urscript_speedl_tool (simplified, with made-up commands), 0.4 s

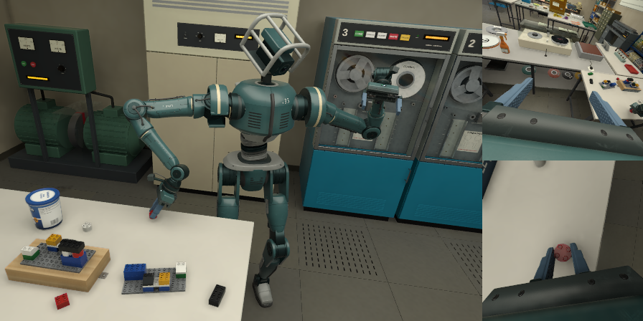R -303 788 1064, -51 85 -16, -30 0 95, 30. L 537 305 1127, -26 43 -86, -96 -3 28, 110. Base. Camera 818, 3 44 90, 100 -7 0

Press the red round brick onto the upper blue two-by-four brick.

right: speedl(in_tool([0.115, -0.054, -0.046, 0.31, -0.01, -0.49]), a=5)
right: rq_move(255)
left: speedl(in_tool([0.000, 0.000, 0.000, 0.00, 0.00, 0.00]), a=5)
left: rq_move(0)
set_base([0.000, 0.000, 0.000])
